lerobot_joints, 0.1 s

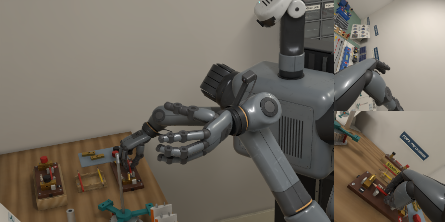R joints -55 2 55 119 72 -46 -38, 67 -624 823, 16 -15 -98, 83 -52 22, 3, tips 17 36 123, 24 57 125, 6 55 125, -13 40 64. L joints 41 14 -33 134 -12 -80 143, 527 -10 1339, 59 -79 17, -80 -55 23, 96, tips 17 13 122, 29 -106 123, 6 -107 125, -18 -107 121. Torso joints 669. Base. Camera 1267 659 1819, -68 -61 -41, -65 76 -6
{"right_j1.pos": -54.8, "right_j2.pos": 2.0, "right_j3.pos": 55.2, "right_j4.pos": 119.2, "right_j5.pos": 71.7, "right_j6.pos": -46.4, "right_j7.pos": -37.5, "right_grip.pos": 3, "right_thumb_x.pos": 16.7, "right_thumb_y.pos": 36.2, "right_thumb_z.pos": 123.3, "right_index_x.pos": 24.4, "right_index_y.pos": 57.0, "right_index_z.pos": 124.9, "right_middle_x.pos": 5.6, "right_middle_y.pos": 55.0, "right_middle_z.pos": 125.2, "right_ring_x.pos": -13.2, "right_ring_y.pos": 40.1, "right_ring_z.pos": 63.6, "left_j1.pos": 40.9, "left_j2.pos": 14.5, "left_j3.pos": -32.6, "left_j4.pos": 134.3, "left_j5.pos": -11.7, "left_j6.pos": -80.0, "left_j7.pos": 143.2, "left_grip.pos": 100, "left_thumb_x.pos": 16.9, "left_thumb_y.pos": 12.6, "left_thumb_z.pos": 122.0, "left_index_x.pos": 29.1, "left_index_y.pos": -106.0, "left_index_z.pos": 123.5, "left_middle_x.pos": 5.6, "left_middle_y.pos": -106.9, "left_middle_z.pos": 124.6, "left_ring_x.pos": -18.0, "left_ring_y.pos": -107.0, "left_ring_z.pos": 121.0, "t1.pos": 669.1, "forward.pos": 0.0, "left.pos": 0.0, "turn_left.pos": 0.0}

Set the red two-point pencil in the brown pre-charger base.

{"right_j1.pos": -54.5, "right_j2.pos": 1.8, "right_j3.pos": 54.6, "right_j4.pos": 118.8, "right_j5.pos": 70.6, "right_j6.pos": -45.8, "right_j7.pos": -37.8, "right_grip.pos": 0, "right_thumb_x.pos": 17.5, "right_thumb_y.pos": 38.6, "right_thumb_z.pos": 122.8, "right_index_x.pos": 24.4, "right_index_y.pos": 55.9, "right_index_z.pos": 124.6, "right_middle_x.pos": 5.6, "right_middle_y.pos": 53.0, "right_middle_z.pos": 124.3, "right_ring_x.pos": -13.1, "right_ring_y.pos": 40.1, "right_ring_z.pos": 63.5, "left_j1.pos": 40.9, "left_j2.pos": 14.5, "left_j3.pos": -32.6, "left_j4.pos": 134.3, "left_j5.pos": -11.7, "left_j6.pos": -80.0, "left_j7.pos": 143.2, "left_grip.pos": 100, "left_thumb_x.pos": 16.8, "left_thumb_y.pos": 12.6, "left_thumb_z.pos": 122.0, "left_index_x.pos": 29.1, "left_index_y.pos": -105.9, "left_index_z.pos": 123.5, "left_middle_x.pos": 5.6, "left_middle_y.pos": -106.9, "left_middle_z.pos": 124.6, "left_ring_x.pos": -18.0, "left_ring_y.pos": -107.0, "left_ring_z.pos": 121.0, "t1.pos": 669.1, "forward.pos": 0.0, "left.pos": 0.0, "turn_left.pos": 0.0}
